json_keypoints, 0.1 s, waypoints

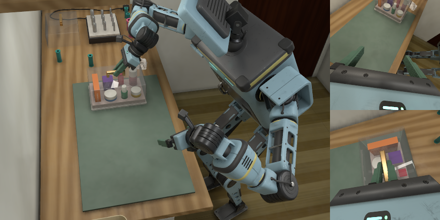R 512 -284 145, 62 -18 -76, -28 -96 0, 14. L 502 191 207, 5 -75 -66, -100 -5 -2, 110. Base. Camera 991 898 1155, -38 -61 -70, -87 49 4
{"right": {"points": [438.3, -262.8, 236.7, 517.2, -268.3, 144.9, 507.7, -300.6, 144.9]}, "left": {"points": [496.0, 281.8, 285.3, 437.2, 187.9, 205.6, 567.0, 195.0, 207.6]}, "base": [0.0, 0.0, 0.000]}

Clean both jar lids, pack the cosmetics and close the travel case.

{"right": {"points": [438.3, -263.1, 233.7, 519.9, -258.7, 141.9, 505.0, -310.3, 141.9]}, "left": {"points": [496.3, 281.5, 285.1, 436.4, 188.4, 205.4, 566.2, 193.8, 207.4]}, "base": [0.0, 0.2, 0.000]}
